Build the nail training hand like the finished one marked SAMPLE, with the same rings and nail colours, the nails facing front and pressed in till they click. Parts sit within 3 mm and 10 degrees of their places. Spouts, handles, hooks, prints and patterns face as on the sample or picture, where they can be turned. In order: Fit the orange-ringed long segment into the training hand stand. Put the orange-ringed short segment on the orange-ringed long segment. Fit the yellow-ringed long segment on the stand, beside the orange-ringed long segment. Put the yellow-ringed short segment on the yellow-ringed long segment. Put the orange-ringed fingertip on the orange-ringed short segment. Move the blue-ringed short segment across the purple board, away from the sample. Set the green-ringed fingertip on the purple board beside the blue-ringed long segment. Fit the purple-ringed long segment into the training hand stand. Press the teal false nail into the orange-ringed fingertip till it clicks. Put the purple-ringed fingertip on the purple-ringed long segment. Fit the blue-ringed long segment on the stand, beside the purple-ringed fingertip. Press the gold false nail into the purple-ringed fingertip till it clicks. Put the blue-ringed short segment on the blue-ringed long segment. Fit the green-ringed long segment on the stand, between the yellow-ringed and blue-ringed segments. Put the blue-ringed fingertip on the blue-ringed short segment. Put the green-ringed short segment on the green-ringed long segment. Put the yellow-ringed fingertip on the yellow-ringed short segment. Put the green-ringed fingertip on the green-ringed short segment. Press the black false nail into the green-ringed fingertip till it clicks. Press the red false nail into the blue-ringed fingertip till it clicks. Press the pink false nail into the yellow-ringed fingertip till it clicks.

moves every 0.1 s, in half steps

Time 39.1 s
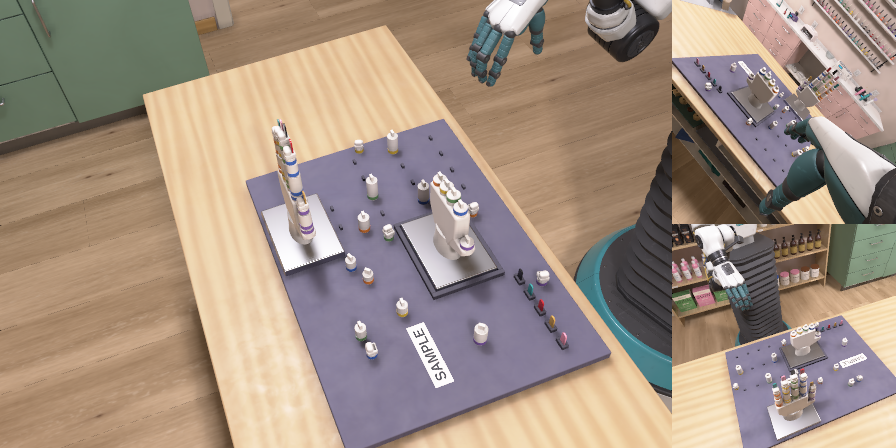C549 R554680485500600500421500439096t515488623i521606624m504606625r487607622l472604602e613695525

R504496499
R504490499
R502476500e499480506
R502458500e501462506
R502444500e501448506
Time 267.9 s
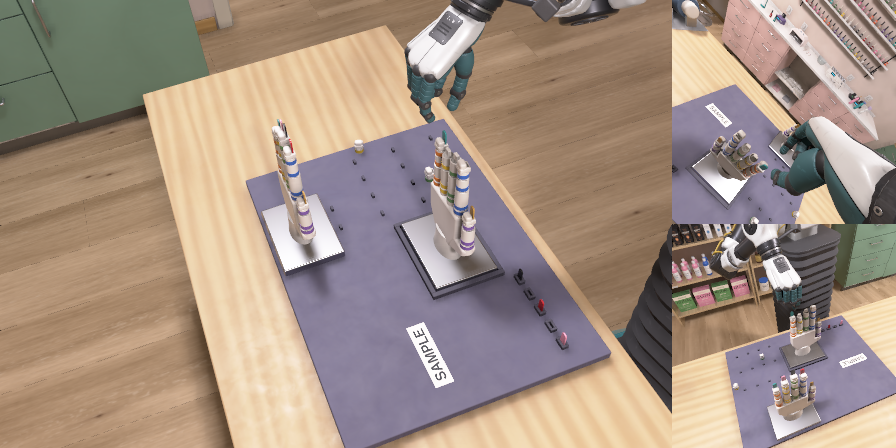C549 R519662440500600500416500446014t515527625i516567625m506544574r490541566l478539560e584659501

B492460500
B492459500
B492458500
B493460500
B493463500
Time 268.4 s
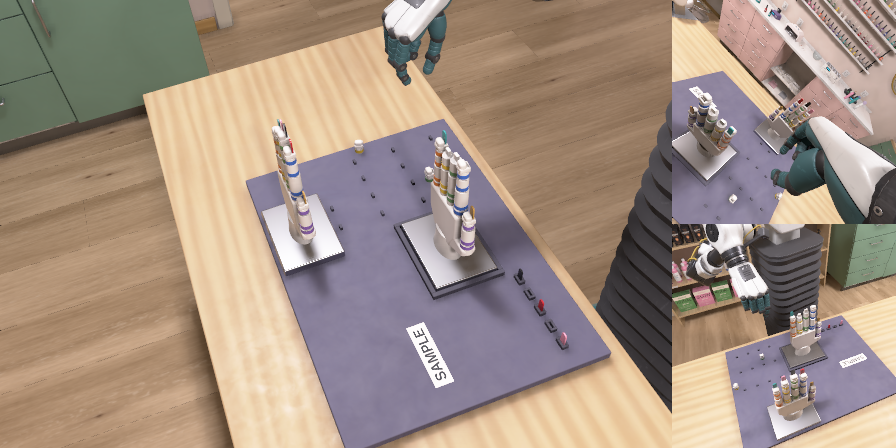C549 R512662462500600500416500446014t515527625i516567625m506544574r490541566l478539560e577660521

B494467500
B495472500
B496479499
B497485499
hold
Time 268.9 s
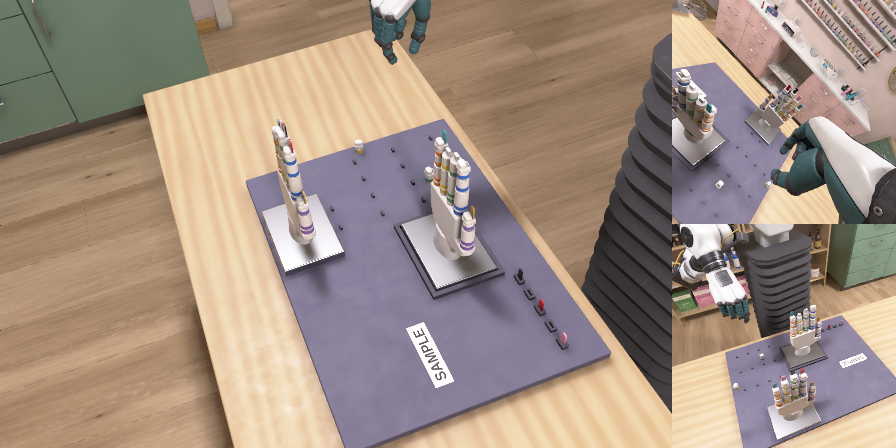C549 R508662474500600500416500446014t515527625i516567625m506544574r490541566l478539560e572661534

hold
hold
hold
hold
hold
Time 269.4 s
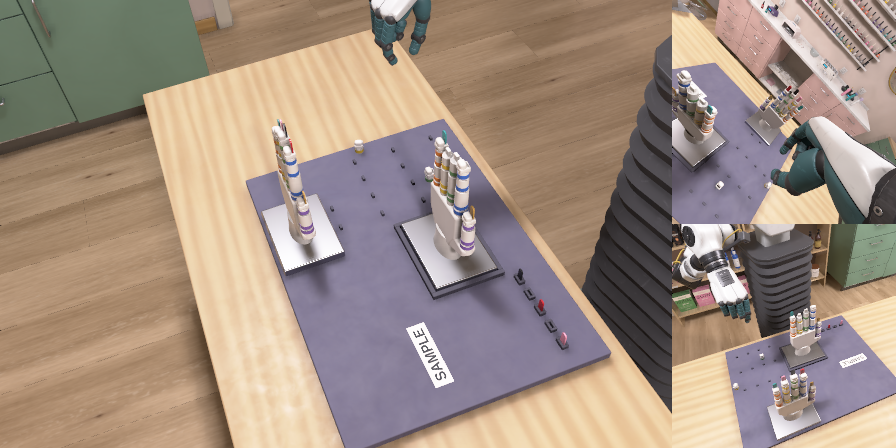C549 R508662473500600500416500446014t515527625i516567625m506544574r490541566l478539560e572660535

hold
hold
hold
R496502501
R489510509500496500500
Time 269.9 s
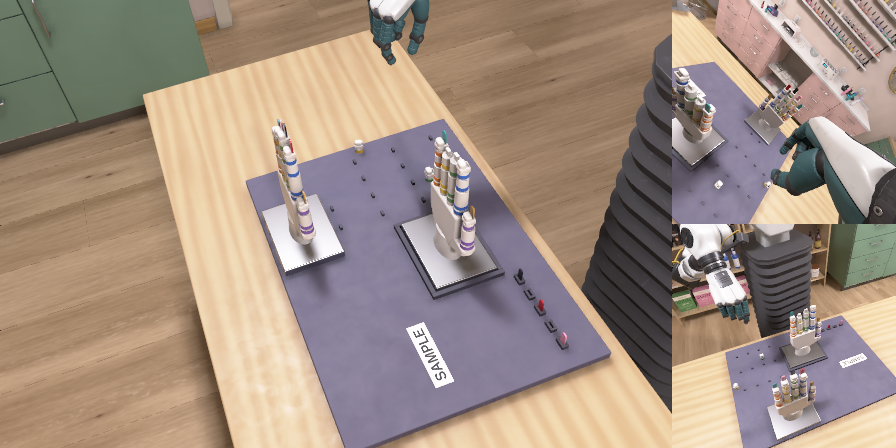C549 R507663474500600500416500446014t515527625i516567625m506544574r490541566l478539560e572659536

R479530517500488500500
R475550521500478500500
R475562523500470500500
R475566523500466500500
R475566521500466502500r500499500
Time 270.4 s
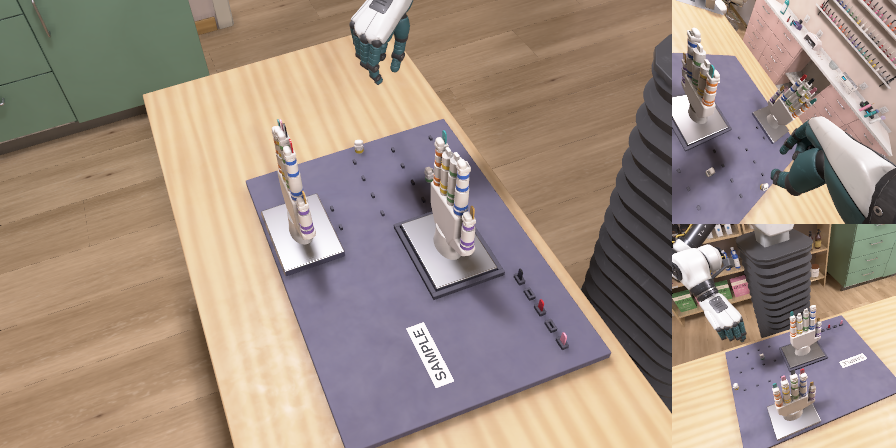C549 R501677480500600500431500427014t515527625i516567625m506544574r490541566l478539560e576653545

R475566519500464502500
R475568519500464500500
R475568521500464500500
R475568521500464500500
R477566521500464502500
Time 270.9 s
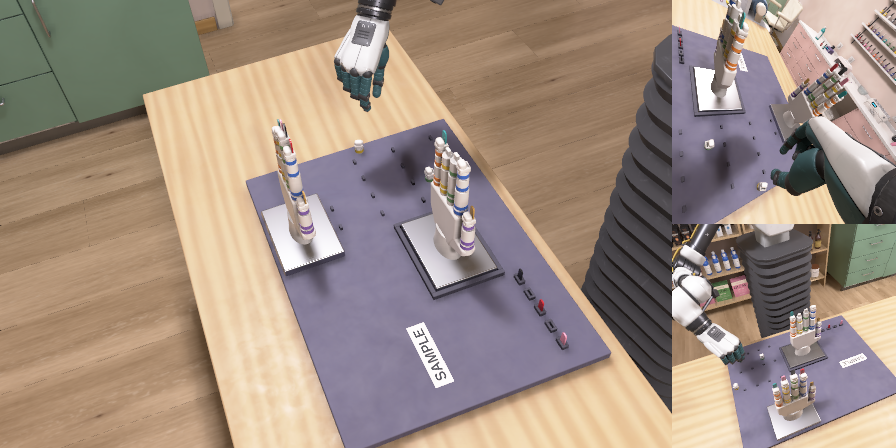C549 R494696486500600500458500409014t515527625i516567625m506544574r490540566l478539560e575659539

R477568521500462502500
R479568521502464500500
R479570519502464500500
R479570519502466502500
R484562516500476502500
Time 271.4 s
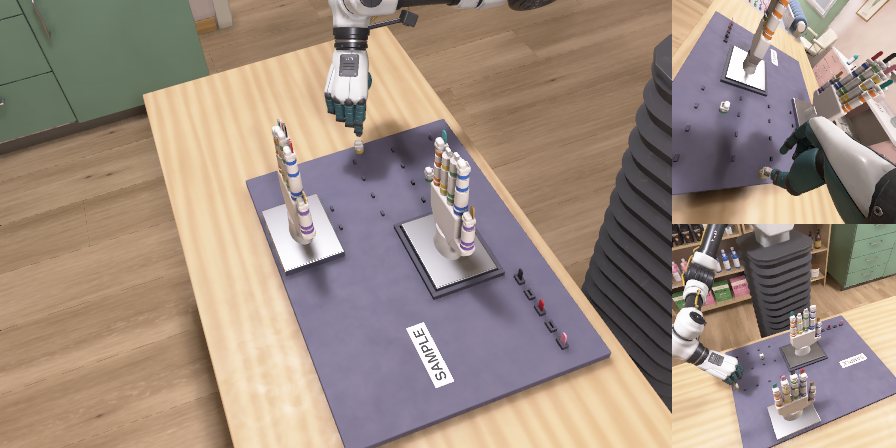C549 R487715491500600499488499401014t515527625i516567625m506544574r490540566l478539560e568664524

R490550511500486500500
R497528506
hold
hold
hold
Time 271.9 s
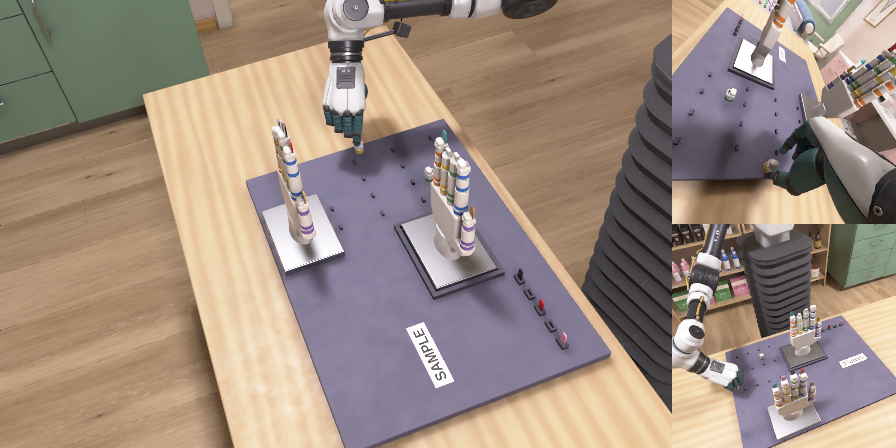C549 R486720492500600500491500400014t515527625i516567625m506544574r490540566l478539560e564664518

R502496500
hold
hold
R502506498
R502518498
R502524498
